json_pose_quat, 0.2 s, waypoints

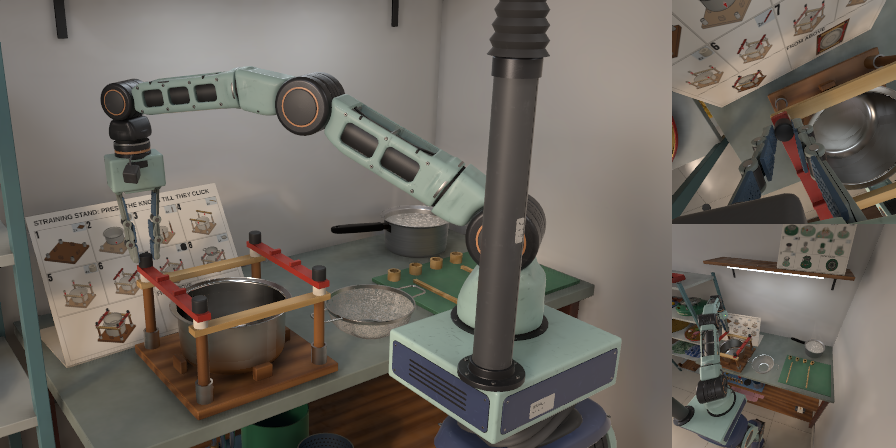R 585 360 1076, -1 -3 -100, -14 -99 3, 24. Base. Camera -656 802 1551, 77 -55 -32, -58 -82 1
{"arm": {"position": [0.585, 0.360, 1.076], "rotation": [0.015, 0.997, -0.072, -0.006], "gripper": 0.024}, "base": [0.000, 0.000, 0.000]}

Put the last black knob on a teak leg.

{"arm": {"position": [0.585, 0.360, 1.074], "gripper": 0.035}}
